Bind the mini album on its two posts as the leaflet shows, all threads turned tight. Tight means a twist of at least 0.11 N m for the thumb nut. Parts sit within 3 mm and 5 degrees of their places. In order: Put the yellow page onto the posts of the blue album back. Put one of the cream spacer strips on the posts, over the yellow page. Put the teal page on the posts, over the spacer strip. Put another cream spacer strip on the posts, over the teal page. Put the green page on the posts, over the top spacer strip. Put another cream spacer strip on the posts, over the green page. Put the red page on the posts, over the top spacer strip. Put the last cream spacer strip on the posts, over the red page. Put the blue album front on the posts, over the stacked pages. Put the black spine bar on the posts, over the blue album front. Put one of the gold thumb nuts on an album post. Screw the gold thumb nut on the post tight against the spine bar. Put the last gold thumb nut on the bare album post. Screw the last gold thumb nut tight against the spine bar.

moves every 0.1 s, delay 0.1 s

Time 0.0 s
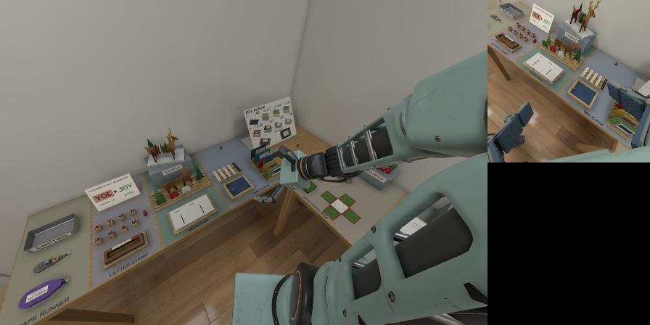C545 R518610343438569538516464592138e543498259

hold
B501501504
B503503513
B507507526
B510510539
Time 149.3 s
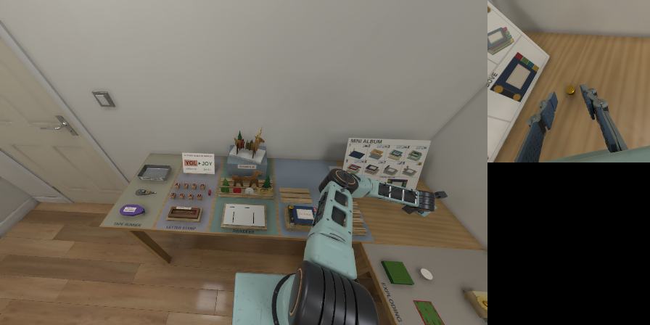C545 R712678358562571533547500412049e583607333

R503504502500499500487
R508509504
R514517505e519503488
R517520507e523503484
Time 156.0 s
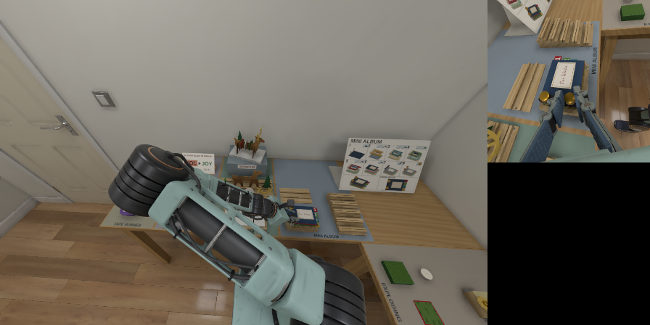C545 R560669337567571523532500405021e468550292

R500501500
R500502500
hold
R500500500
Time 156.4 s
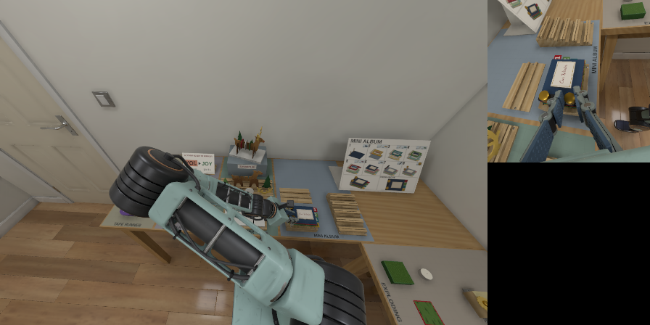C545 R560669337567571523532500405021e467551292

hold
hold
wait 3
R500500500500500500517
hold
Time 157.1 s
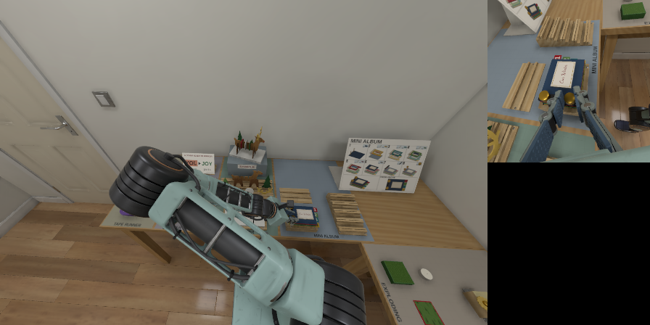C545 R560669337567571523532500405021e467551292

hold
hold
R500499500
R501494500
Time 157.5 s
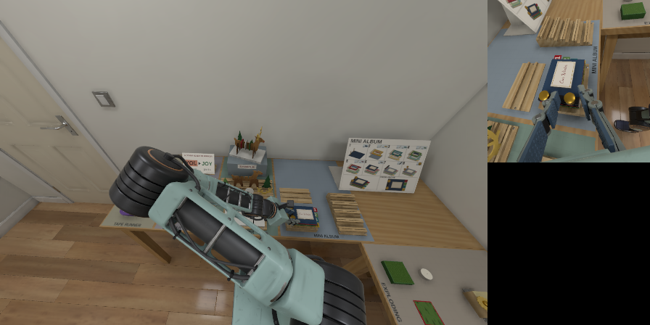C545 R560669337567571523532500405038e467551292

R501489500497497500500
R500487500488488499500
R500488500478477497500
R501492500470467497500
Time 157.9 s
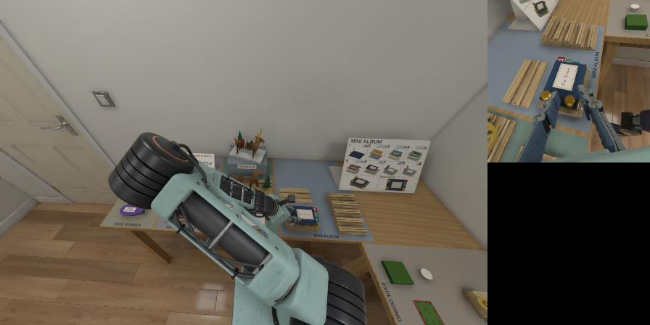C545 R560665337565573522543488411038e471544292

R501496500466461498500
R501500501466459498500
R501500501466457498500
R501500500468456499500
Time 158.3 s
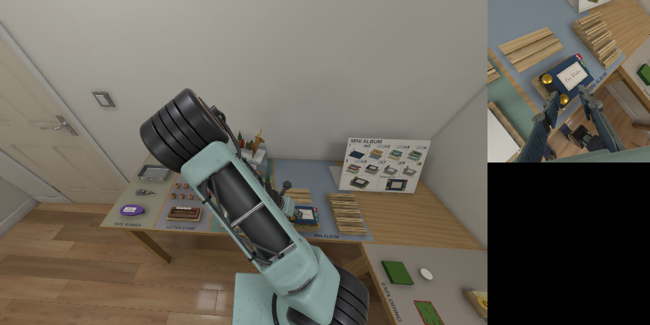C545 R560663337556580519581452466038e486531298

R502500501470456500500
R501501500472456501500
R501500501475458501500
R500500500477458501500
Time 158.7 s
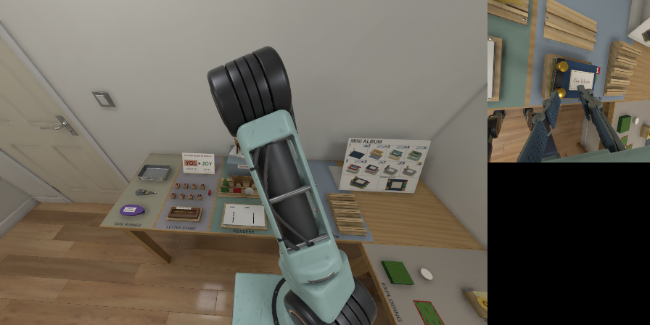C545 R561664337545588515577453543038e507520304

R500500500479459502500
R501500500480459502500
R501500500482459502500
R501501500483457502500
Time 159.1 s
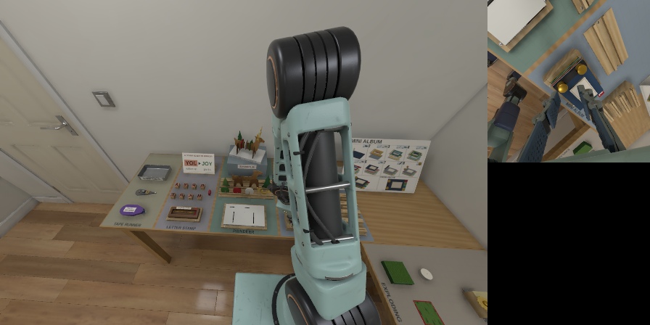C545 R561663337535593512534476591038e525515306

R501501500484457503500
R501500501484457503500
R501500501485456504500
R501501500487454504500
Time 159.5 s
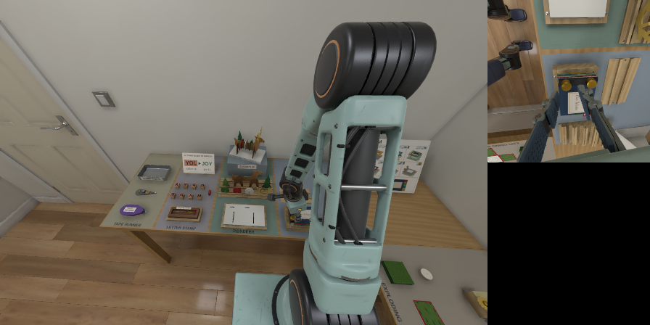C545 R561664337525596508471499596038e541512305

R501501500488453505500
R501500499489453505500
R501500500490451506500
R501501500491448506500e544508489
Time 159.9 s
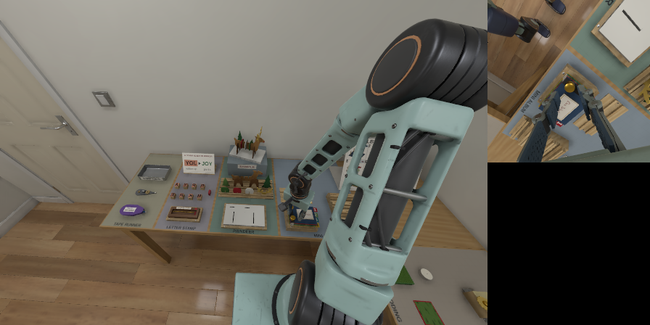C545 R561664337514599505416509553038e560513302

R501501500493449507500
R501501500495456507500
R502500500497467506500
R500500500499483503500
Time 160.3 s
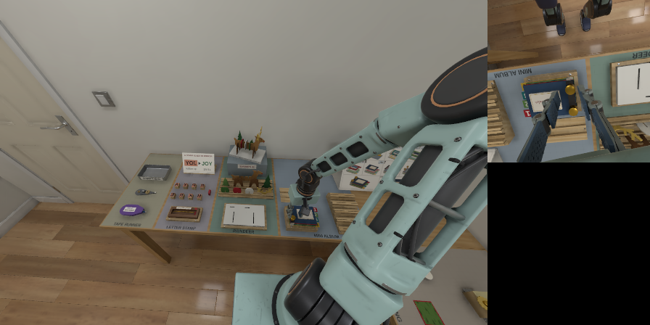C545 R562664338502600500401502485038e579517298

R500500500500495501500
hold
hold
hold
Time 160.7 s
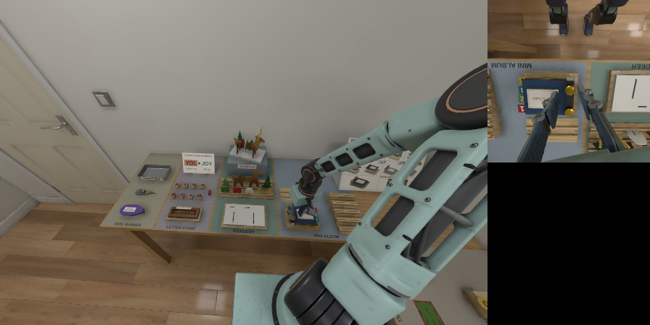C545 R562664337500600500403500476038e584519296

Re511505498
Re523512494
R500501499e529516492
Re531520490
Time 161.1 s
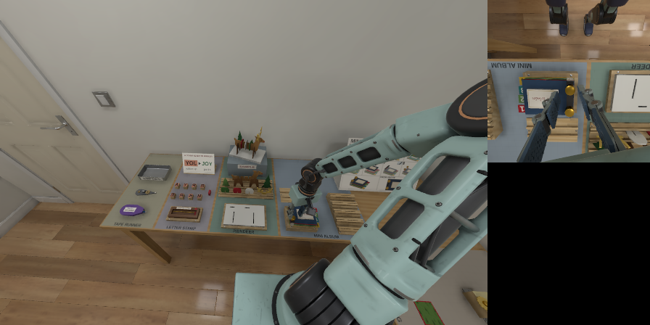C545 R562664337500600500403500476038e588521295

Re532523490
Re533526489
R501500500e532529489
Re532534489
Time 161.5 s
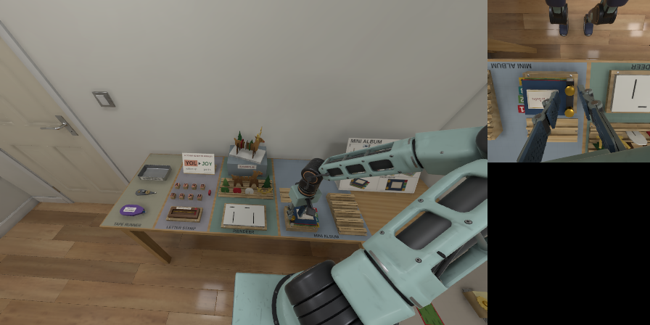C545 R561664337500600500403500476038e602531291

Re531538489
Re529541489
Re526544490
Re524547491
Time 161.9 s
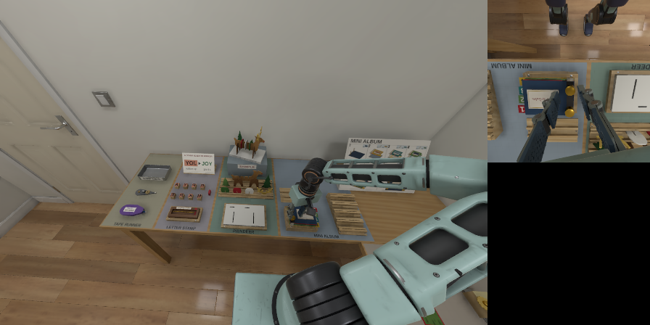C545 R562664337500600500403500476038e616547286

Re521548491
Re517550492
Re513552494
Re507536497
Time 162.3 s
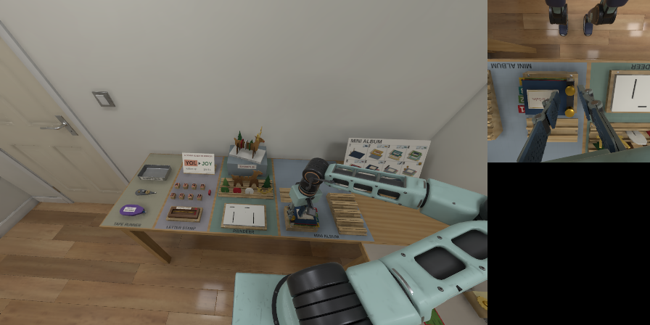C545 R562664337500600500403500476038e626568282

hold
hold
hold
R499506500499500500496
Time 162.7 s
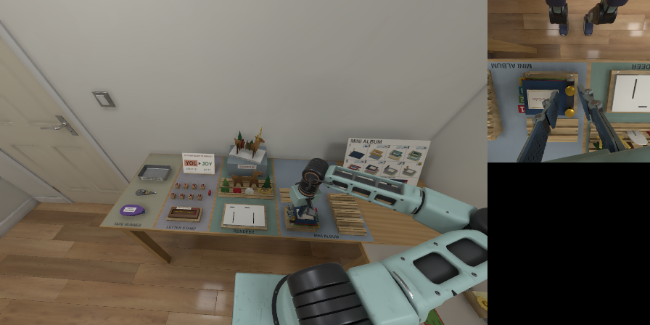C545 R562664337500600500403500476038e628578281

R497511500
R497514500
R499513499500500500479
R500507499
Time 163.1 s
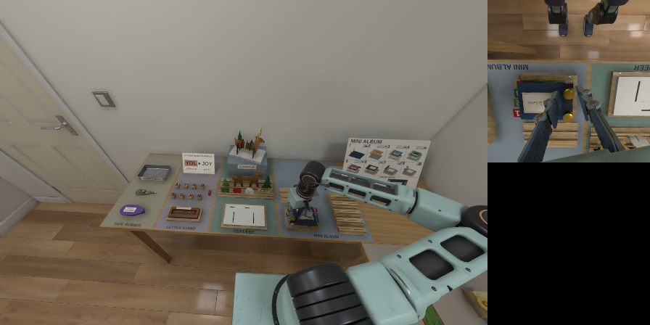C545 R561669337500600499403500476032e627579283

R500502500
Re500504500
R500500500501504500500
R500500501501524500500e500504499
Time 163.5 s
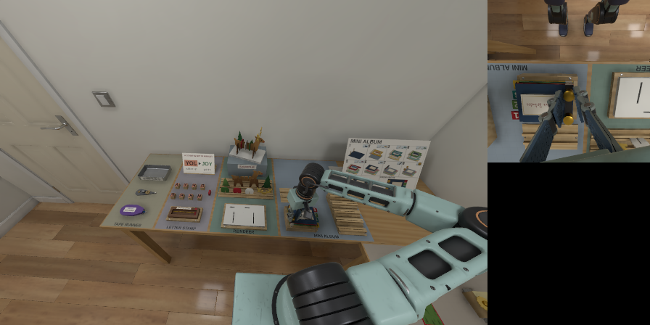C545 R561670337500600499403500477021e627581283

R500501501500546500500e500505500
R500501501500555500500e500505500
R500501500500557499500e500507501
R500501500500558499500
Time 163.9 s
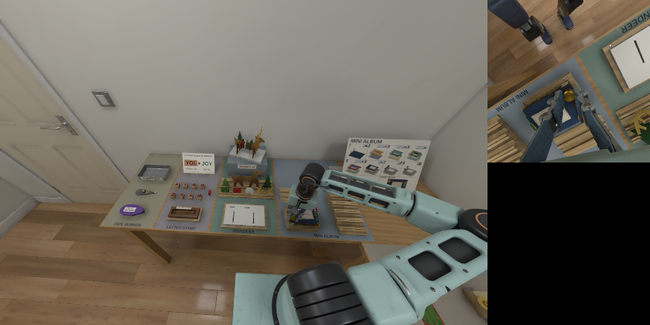C545 R561670337500600500409500542021e628582283

R500501500500558500500e501506498
R501501500500559500500e500508499
R501501500500559500500e500509499
R500501500500558500500e501506498
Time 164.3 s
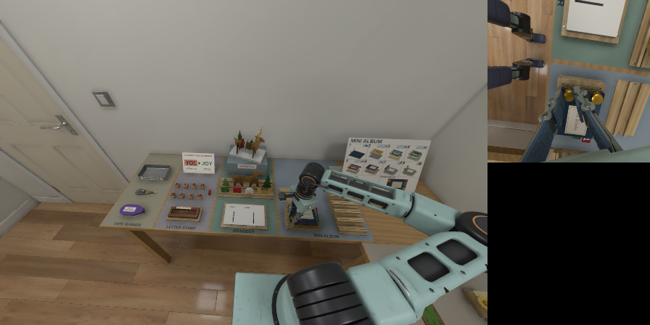C545 R561670337500600499475501597021e628585282

R500501499500557500500e500508499
R500501499500558499500e500507500
R500501499500558500500e499508500
R500501499500558500500e499508500
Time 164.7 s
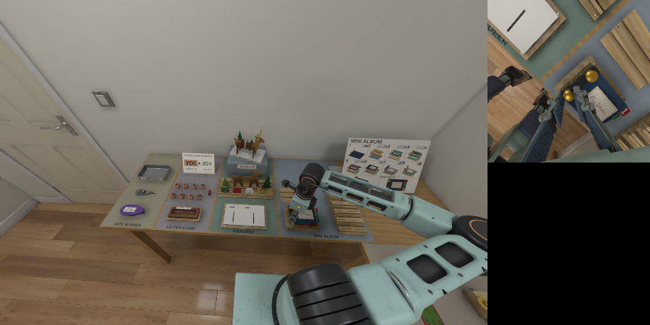C545 R561669338500600500558500581021e628588282

R500501499500558500500e499508500
R499501499500557500500e499509500
R499501499500557500500e499509500
R499501499500557500500e500510498
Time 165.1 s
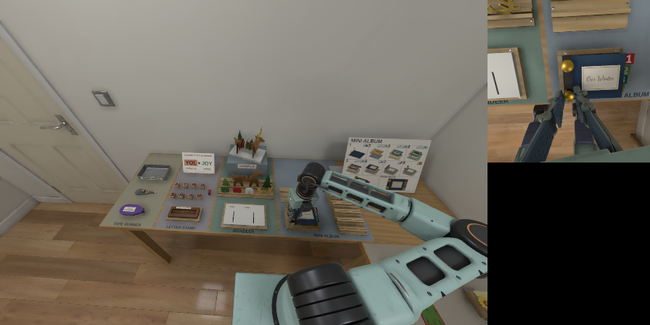C545 R561669338500600500600500507021e628591281

R499501499500558500500e500510498
R499501499500558500500e499511499
R499501499499557500500
R499501499499558500500e500510499
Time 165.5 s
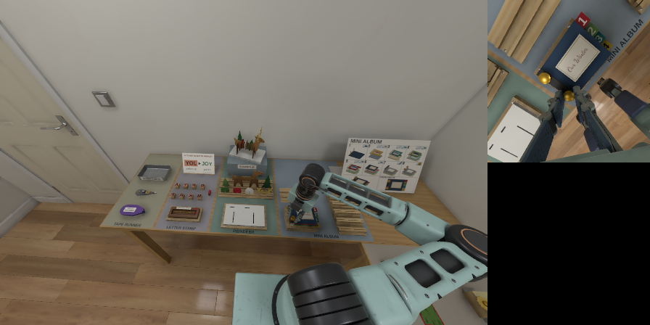C545 R561670338500600500577500436021e628596281

R499501500500554500500e499513499
R499501500500533500500
hold
R499501500500502500500
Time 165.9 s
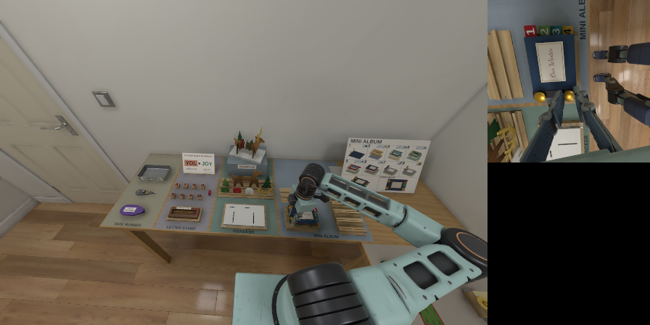C545 R561670338500600500515500401021e628599280

hold
hold
R499501500500497500513
R499501500500492500500
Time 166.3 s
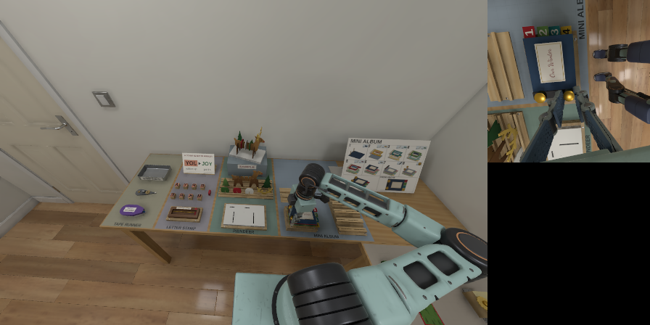C545 R561670337500600500514500401021e628599280

R499501500499473500500e501497501
R500500500499453500500
R500500500500444501500e501490500
R500499500500443501500e502492498
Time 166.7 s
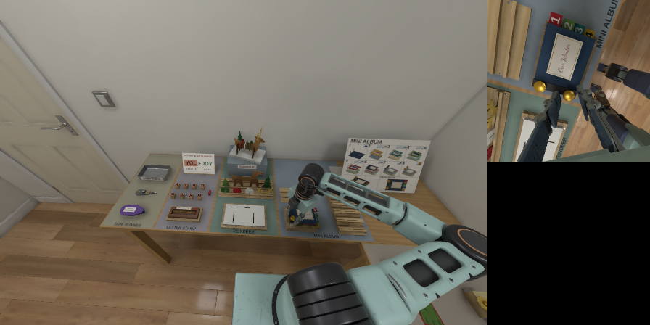C545 R561670337501600499560499420034e628597281

R500499500500443500500e500492502
R500500500500443500500
R500500500500442500500e501491500
R500500500500442501500
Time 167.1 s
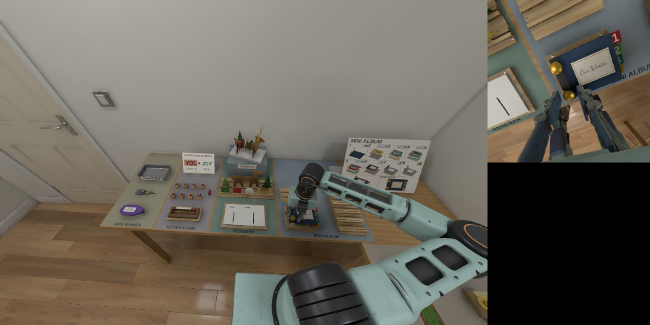C545 R561670337500600499598499482034e628592281

R500500500500443501500e500492500
R500500501500443500500e501494500
R500500500500442500500e500495501
R500500500500442500500
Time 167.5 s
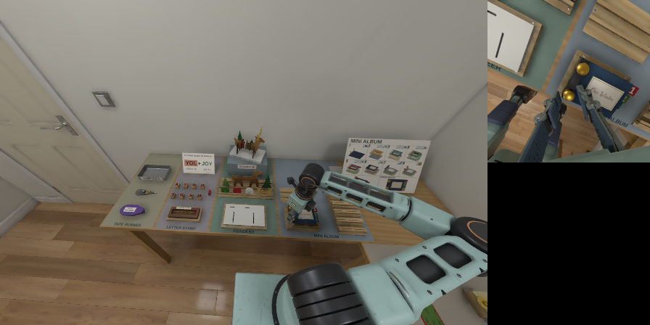C545 R561670337500600500577500564034e628589282

R500500500500443500500e500491501
R500500500500442501500e500496499
R500500500500442501500e500495499
R501500500500443500500e500493500
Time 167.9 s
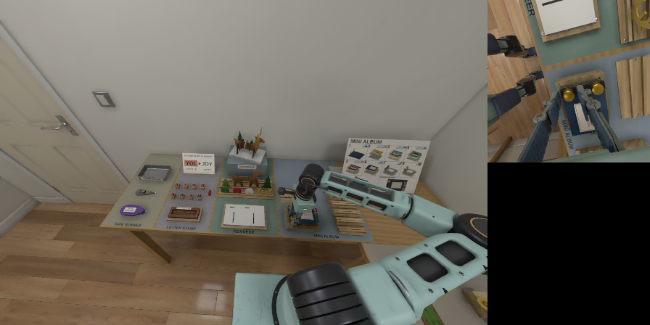C545 R561670337500600500489500599034e628586282

R500500500500443500500e498494503
R500500500500443500500e498495503
R500500500500443500500e500494500
R500500500500442500500e500494500
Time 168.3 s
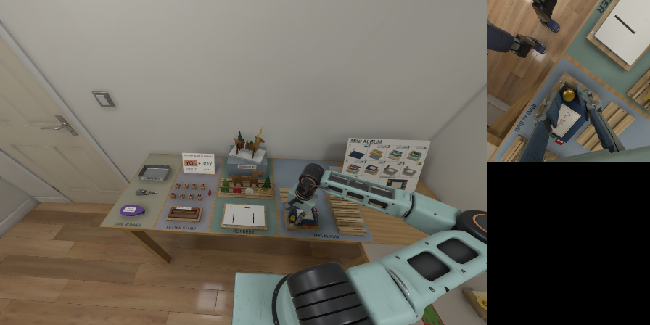C545 R561670337500600500417500556034e628584283

R500500500500443500500e500495500
R500499500499443500500e499494503
R500500500499442500500e499494503
R500500500500446500478e499496501
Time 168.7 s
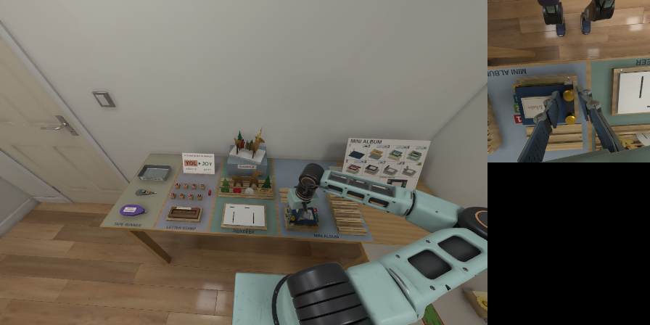C545 R561670337500600499404500473034e627581283

R500500500500467500500
R500500500500488500500
hold
hold
